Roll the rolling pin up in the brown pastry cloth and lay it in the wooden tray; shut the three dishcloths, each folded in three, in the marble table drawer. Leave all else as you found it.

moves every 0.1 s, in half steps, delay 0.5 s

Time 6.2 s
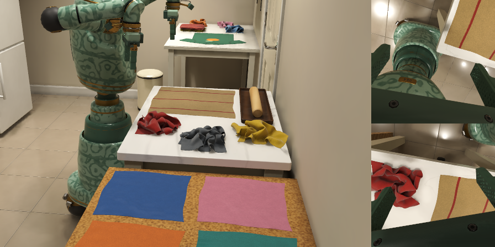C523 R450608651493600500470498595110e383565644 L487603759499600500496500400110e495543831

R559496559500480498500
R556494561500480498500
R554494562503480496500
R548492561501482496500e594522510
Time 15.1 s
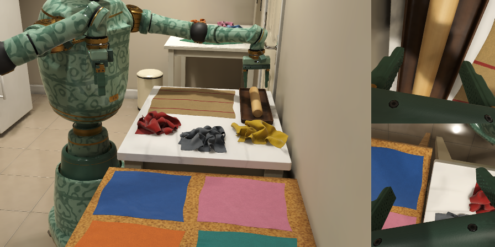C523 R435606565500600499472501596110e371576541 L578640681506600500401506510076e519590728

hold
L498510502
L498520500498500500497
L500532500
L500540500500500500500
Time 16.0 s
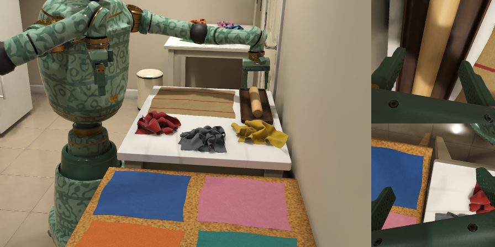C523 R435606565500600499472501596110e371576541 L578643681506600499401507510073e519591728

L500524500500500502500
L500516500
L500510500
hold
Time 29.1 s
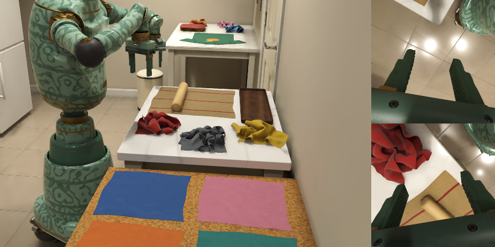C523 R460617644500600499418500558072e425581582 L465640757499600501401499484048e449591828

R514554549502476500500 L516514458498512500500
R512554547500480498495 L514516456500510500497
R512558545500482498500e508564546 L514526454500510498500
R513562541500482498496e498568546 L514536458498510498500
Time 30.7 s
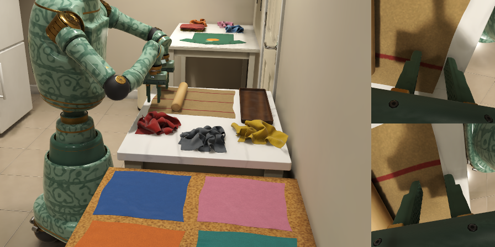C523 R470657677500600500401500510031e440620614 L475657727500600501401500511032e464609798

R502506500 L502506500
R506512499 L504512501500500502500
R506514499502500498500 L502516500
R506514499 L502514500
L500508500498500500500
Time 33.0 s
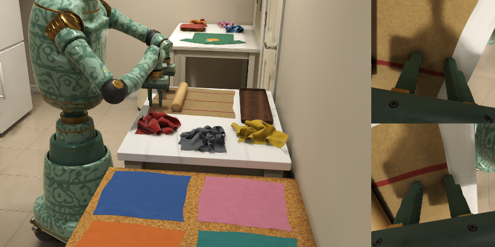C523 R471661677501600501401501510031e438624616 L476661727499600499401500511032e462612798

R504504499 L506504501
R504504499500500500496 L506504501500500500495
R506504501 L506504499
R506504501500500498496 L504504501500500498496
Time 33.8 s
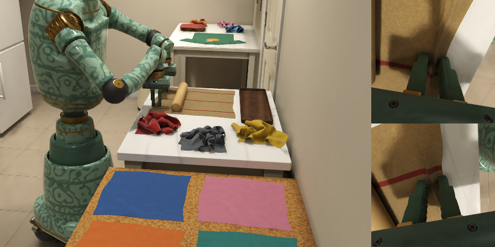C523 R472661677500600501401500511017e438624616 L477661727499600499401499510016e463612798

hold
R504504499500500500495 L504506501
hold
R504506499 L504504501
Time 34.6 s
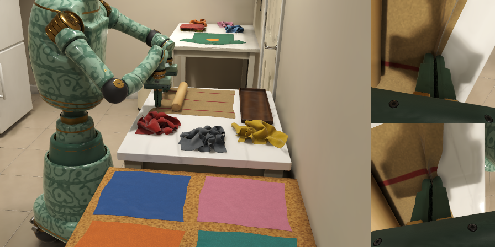C523 R474661677500600501401500511002e438624616 L479661727500600499401500511002e463612798

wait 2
R502496498 L504498501
R502488498498500500500 L506490499502498500500
R506478499 L508478499
R508472499498498502500 L508470499
R510468500499500504500 L511470498501500504500
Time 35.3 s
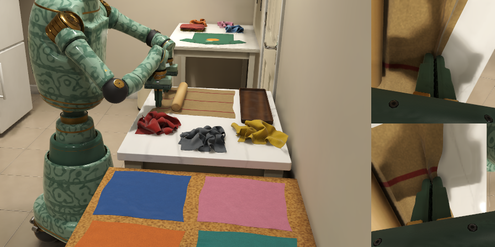C523 R475661677500600501401500511002e439624616 L479661727500600499401500511002e463612797

R512468500501500506500 L514470498501500506500
R517472497501500508500 L517472497501500508500
R519476497501500508500 L519474497501500508500
R521478498501500508500 L521476498501500508500
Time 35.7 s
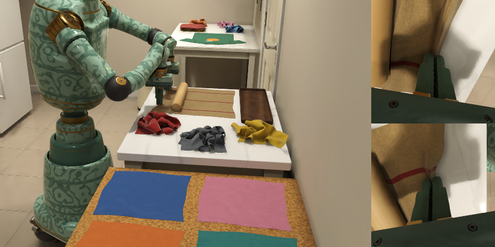C523 R476658677500600500401500511002e441621616 L481658726499600500400499510002e464610797

R521480498501500508500 L521480498501500508500
R525480498503500509500 L525480498501500508500
R527482499503500509500e516486515 L527482499501500508500
R527486499500500510500 L527488499500500510500
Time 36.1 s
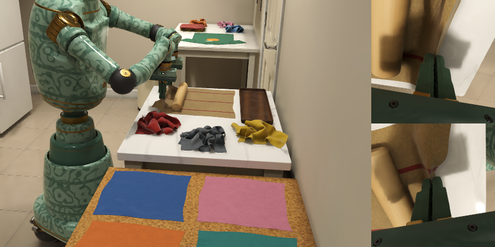C523 R479651676495600500401495511002e446615616 L484652726494600501401494510002e467604795

R527492497500500510500 L529490497500500510500
R527496497500500510500e518476513 L529496497500500510500
R527500497500500510500e518476515 L525500496502500511500
R527502499502500511500e513488521 L525502498502500511500
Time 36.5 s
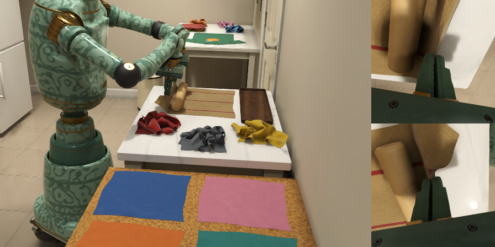C523 R484647676488599501401488510002e450609618 L490647725488599502401488510002e470600792

R523504498503500509500 L523504498501500508500
R517504497501500506500 L516506499501500506500
R513504498499500504500 L510504500501500504500
L504502501
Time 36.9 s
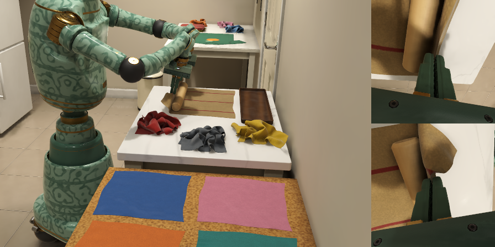C523 R491646675480598502403480510002e454605621 L496646725479598502403479510002e472598788

hold
L500500500
hold
hold
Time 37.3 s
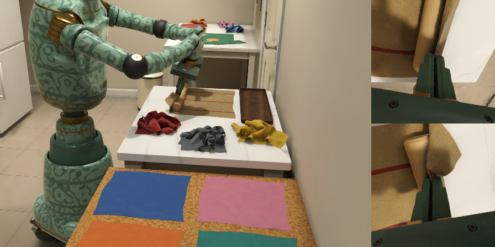C523 R495647675473596503404473510002e456603626 L501647724473596503404473510002e473597782

hold
hold
hold
hold
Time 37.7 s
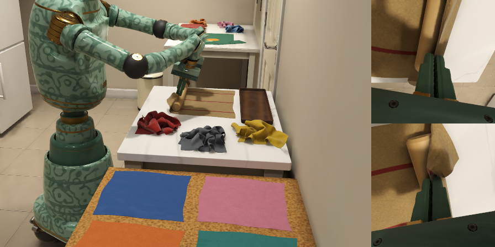C523 R496647675473596503404473510002e456603626 L501647724473596503404472510002e473597781

R500500500506494501500 L500498500500500502500
R502500500510488502500 L500498500499500504500
R502500500514482502500 L502498498499500504500
R504498501518476503500e499500496 L502498498501500504500
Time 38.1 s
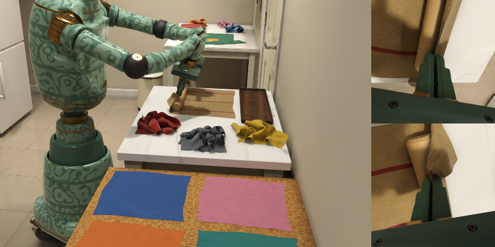C523 R496647674473596503404473510002e456603626 L501647724473596503404472510002e473597781

R504498501518474501500 L504498501501500506500
R504498501518476501500 L504498499501500506500
R504498501520476501500 L504498499501500506500
R506498499520474501500 L504500501499500506500
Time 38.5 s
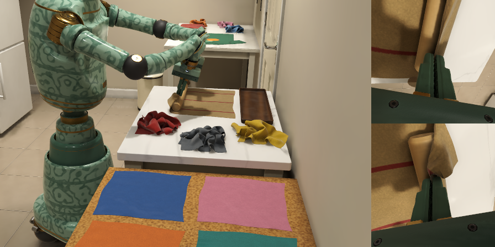C523 R496647675472596506404472503002e456604626 L502647724471596503405471510002e473596781

R506498499520474501500 L506500499499500506500
R506500499520476501500e502494502 L506500499501500506500
R506500499520478500500 L506500499501500504500
R509500497521478498500 L506502499
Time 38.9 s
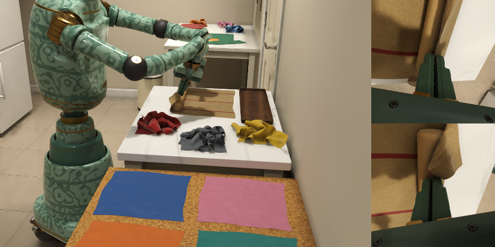C523 R497647675469594514406472480002e456605626 L503647724466594504406466509002e474596778

R508504499521480498500 L508504501500500502500
R506506499518482499500 L508506501501500504500
R505506497514486500500 L506506501
R505502497508490499500 L504504501
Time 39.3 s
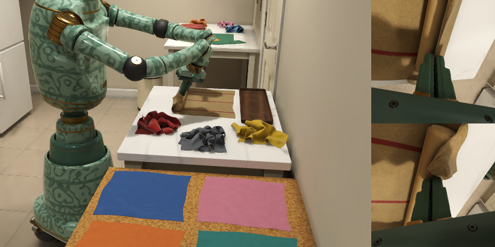C523 R499647674464591522412476459002e456606628 L504647724462592504408462509002e474595774

R502500498504494499500 L502502502500500500500
hold
hold
hold
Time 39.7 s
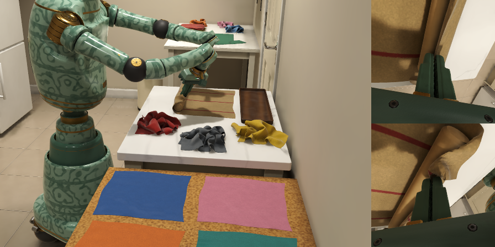C523 R501648674461587531419484443002e456607630 L506648723459591504409459509002e475595771

hold
hold
hold
R500498498494506501500
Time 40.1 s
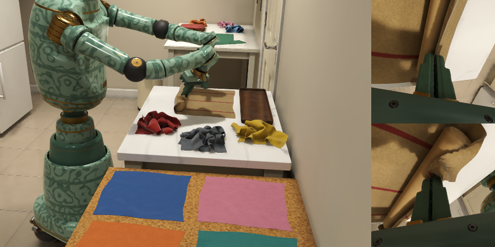C523 R501649674460586533421486440002e456607631 L507649723459591504409459509002e474595769

R502498498487510502500 L502498502
R505500497482516501500 L506500501500502498500
R507500497477520502500 L506500501501502496500
R507500497477522504500 L506500501503500496500
R508500499475522504500 L508500501
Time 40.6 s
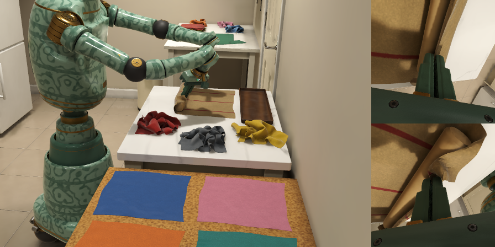C523 R501649674460586532421486440002e456607631 L507649723459591504409459509002e474595769

R508500499475522504500 L508500499501500496500
R506498499477522502500 L508500499
R506500499479522502500 L506502499501500496500
R508502499480522500500 L506502499501500496500
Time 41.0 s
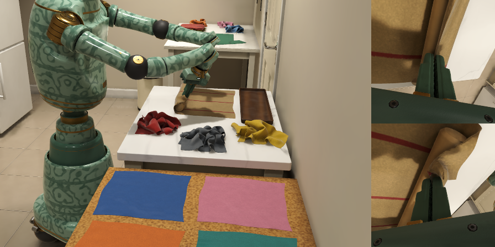C523 R503649674462589525415477453002e457605632 L508649723461592504409461510002e474595769

R510504500480522499500 L508504499499500496500
R510504500480522499500 L511504498499500496500
R508504499482522499500 L509504497499500496500
R508506499484520499500 L508504499501500496500
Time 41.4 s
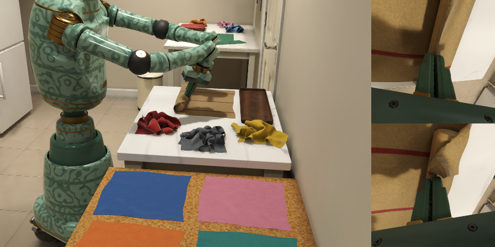C523 R504649674463592515409468473002e459602634 L510649723463593505408462510002e474594767

R506504499488514498500 L506504501501500496500
R504502499492510499500 L504502501
L502502500
hold
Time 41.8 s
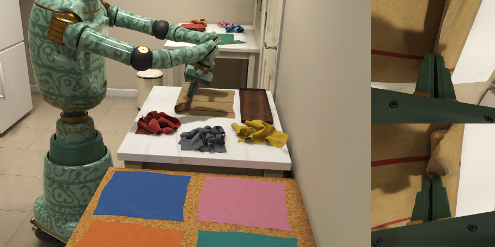C523 R507650674465593507406465494002e461599638 L512650723465594504407465510002e474595766

hold
L498498500
hold
hold
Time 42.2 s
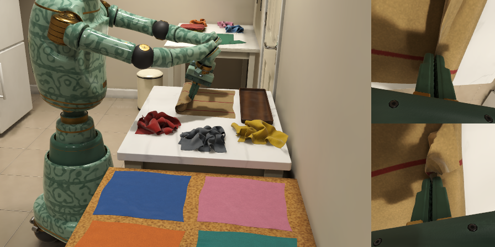C523 R508651673466594503406466506002e462598640 L513651723467594504406467510002e474595766

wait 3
R504500499499504496513 L506498499498500498513
R513500498497508491525 L513496498497500493524
R517494497497506485500 L519492497497500485500
R521486498498502479505 L521486498497500481505
R513480498498500479500 L512480500499500482500
R502476500497500483505 L502476500499500482505
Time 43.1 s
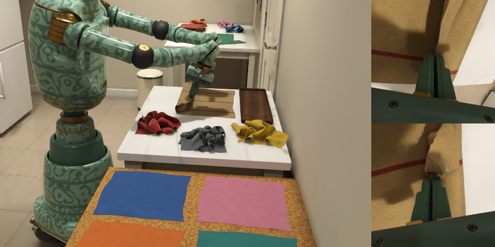C523 R508651674466594503406466506002e462598641 L513652723467594504406467510002e474595765

R496476499499500484500 L498476502499500484500
R494476501498498486503 L496476501498500486504
R492478501498496487500 L492478501498502487500
R490478500500496488503e492506476 L489480502498506487503e497506528
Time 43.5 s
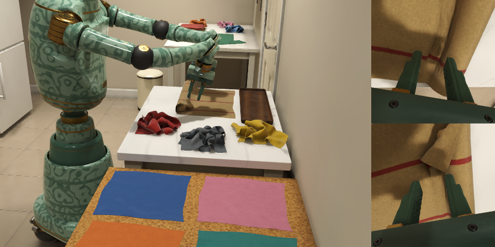C523 R512650673477597502403476511032e461598638 L517650722476597502403476510031e474595768

R486480498500496488500 L487480504498506487500
R484482497500494490503 L487482506498504489503
R482484497498494489500 L484482507500504490500
R480486497498496489503 L480484509500506490503
